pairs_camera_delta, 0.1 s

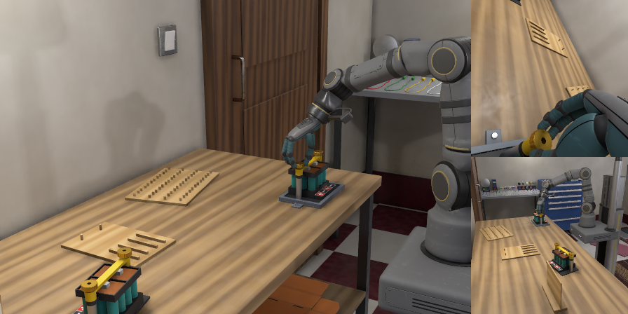R 161 14 1485, 3 95 30, -98 9 -18, 19, tips 11 24 104, 20 55 105, 6 56 105. Base. Camera 573, -3 -95 -30

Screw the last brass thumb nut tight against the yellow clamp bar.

position x=+0 y=-1 z=-1 rotation rx=+0.9 ry=+30.5 rz=+9.7 grip=-15 thumb thumb_x=+3 thumb_y=+12 thumb_z=-4 index index_x=-1 index_y=-4 index_z=-1 middle middle_x=+0 middle_y=-5 middle_z=-2 | base forward=+0 left=+0 turn_left=+0.0
